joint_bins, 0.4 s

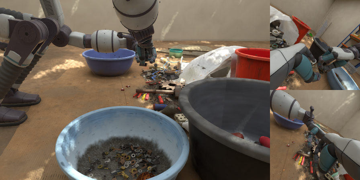R joints 120 41 -116 104 33 -11 38, 703 7 250, 6 21 -98, 41 88 22, 0, tips 25 48 133, 28 70 135, 9 56 79. L joints 50 14 -6 90 84 -64 -4, 715 53 257, -26 -89 -38, -96 28 0, 30, tips 21 -23 153, 22 -93 155, 9 -54 93. Torso joints 10. Camera 548 -975 512, 10 92 -38, 99 -10 2

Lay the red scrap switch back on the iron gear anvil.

128 128 128 128 128 128 128 0 128 128 128 128 128 128 128 128 128 127 125 121 132 119 132 133 63 128 128 128 128 128 128 128 128 128 128
